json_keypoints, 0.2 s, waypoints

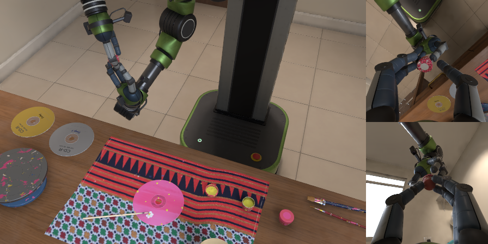R 438 -321 92, 10 -18 98, -42 -90 -12, 15, tips 0 -13 146, 12 18 146, -12 19 147. L 440 -324 120, -15 11 -98, 81 58 -6, 39, tips 0 29 146, 12 -27 146, -12 -28 147. Camera 1110 140 702, -64 -24 -73, -36 93 1
{"right": {"points": [426.7, -299.3, -25.2, 445.6, -305.0, 94.5, 431.1, -336.4, 90.2], "thumb": [0.0, -13.3, 145.6], "index": [11.5, 18.2, 146.5], "middle": [-11.5, 18.9, 146.6]}, "left": {"points": [457.9, -337.6, 238.4, 464.0, -307.0, 118.7, 415.6, -341.3, 122.3], "thumb": [0.0, 28.9, 145.5], "index": [11.5, -27.1, 146.1], "middle": [-11.5, -28.1, 146.7]}}

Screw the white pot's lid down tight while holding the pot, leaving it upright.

{"right": {"points": [426.6, -299.3, -25.1, 442.4, -311.7, 93.6, 434.1, -329.7, 91.1], "thumb": [0.0, 7.6, 135.8], "index": [11.5, 3.1, 141.2], "middle": [-11.5, 2.6, 140.8]}, "left": {"points": [457.0, -340.8, 238.1, 467.2, -315.3, 117.5, 412.7, -338.7, 122.6], "thumb": [0.0, 28.8, 145.7], "middle": [-11.5, -27.8, 146.7]}}
